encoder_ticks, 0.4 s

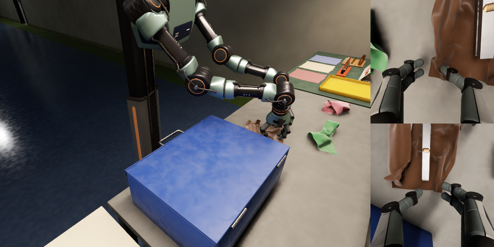R joints 32 -9 60 7 -89 -11, 591 -95 901, 4 26 -96, 96 26 11, 37, tips 0 -28 146, 12 26 147, -12 26 147. L joints 35 -10 45 1 -68 4, 636 103 853, 22 -17 -96, -98 -2 -22, 33, tips 0 26 146, 12 -25 147, -12 -24 147. Torso joints 849. Base. Camera 498 -963 1458, -29 79 -54, 94 35 0
2414,1942,2728,2127,1039,1921,37,0,-28,146,12,26,147,-12,26,147,2451,1939,2564,2061,1279,2099,33,0,26,146,12,-25,147,-12,-24,147,849,0,0,2048

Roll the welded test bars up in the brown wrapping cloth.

2414,1942,2729,2127,1038,1921,36,0,-28,146,12,26,147,-12,26,147,2419,1938,2688,2115,1072,2101,61,0,39,146,12,-37,147,-12,-38,147,849,0,0,2048
